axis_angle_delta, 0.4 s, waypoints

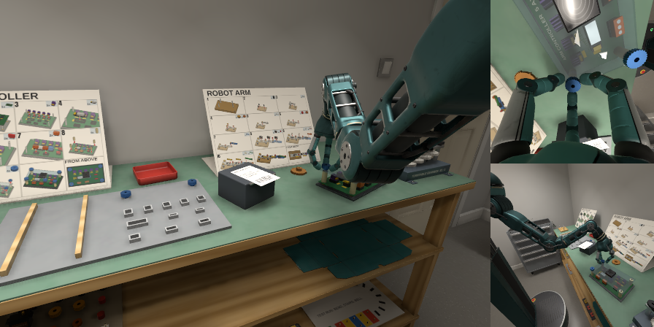R 556 -280 73, 0 -1 -100, -71 71 -1, 29, tips 0 -23 153, 20 11 152, -20 11 152. Base. Camera -7 290 365, 83 -43 -36, -45 -89 3

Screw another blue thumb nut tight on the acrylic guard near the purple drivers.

position: 0.0 0.0 0.0; rotation: 0.02 0.00 -1.00 1.9; gripper: 0.8; thumb: 0.0 0.5 -0.1; index: -0.2 -0.1 0.0; middle: 0.5 -0.3 0.0
base: 0.0 0.0 0.0
